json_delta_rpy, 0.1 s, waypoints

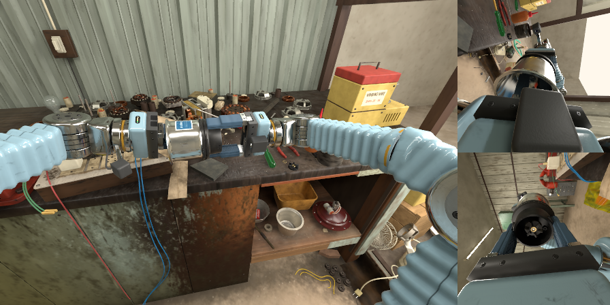R 441 -50 190, -2 100 1, 13 2 -99, 70. L 448 -7 194, 9 -98 -18, -35 -20 91, 21. Camera 59 -16 416, 81 -15 -57, -18 -98 0

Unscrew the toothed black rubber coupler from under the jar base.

{"right": {"position": {"x": 2.3, "y": 6.6, "z": 1.3}, "rotation": {"roll": -0.5, "pitch": 0.0, "yaw": -0.9}, "grip": 0.64}, "left": {"position": {"x": -3.7, "y": 5.1, "z": -1.1}, "rotation": {"roll": 0.9, "pitch": -0.5, "yaw": -1.0}, "grip": 0.18}}
